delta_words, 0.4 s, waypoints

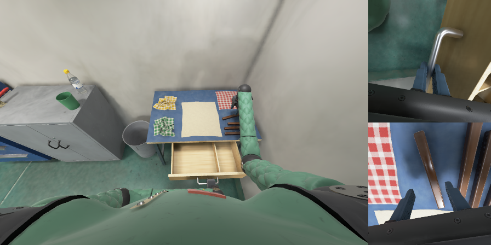R 416 777 680, -1 100 -1, 26 -1 -97, 60. L 165 947 156, -2 88 48, -2 -48 88, 12. Base. Camera 1655, 0 81 58, 100 0 0

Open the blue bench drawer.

R right 0 L up 3 near 21 tipleft 1 close 3 B500500500
